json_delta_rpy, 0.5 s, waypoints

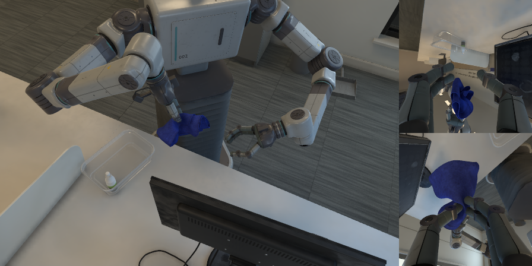R 430 -197 392, 11 30 -95, -99 2 -11, 2, tips 0 -13 146, 12 6 147, -12 6 148. L 490 -18 232, -16 -90 -40, 98 -17 0, 42, tips 0 30 145, 12 -29 147, -12 -29 147. Camera 1004 -354 1080, -56 23 -79, 33 94 4

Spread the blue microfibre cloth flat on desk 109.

{"right": {"position": {"x": 9.2, "y": 13.9, "z": 10.3}, "rotation": {"roll": 1.1, "pitch": -1.3, "yaw": 2.0}, "grip": 0.00, "thumb": {"thumb_x": 0.0, "thumb_y": 10.3, "thumb_z": -3.9}, "index": {"index_x": 0.0, "index_y": -8.2, "index_z": -3.5}, "middle": {"middle_x": 0.0, "middle_y": -8.0, "middle_z": -3.5}}, "left": {"position": {"x": 0.3, "y": 0.2, "z": 0.0}, "thumb": {"thumb_x": 0.0, "thumb_y": 0.1, "thumb_z": 0.0}, "index": {"index_x": 0.0, "index_y": 0.6, "index_z": 0.1}, "middle": {"middle_x": 0.0, "middle_y": 0.0, "middle_z": -0.1}}}
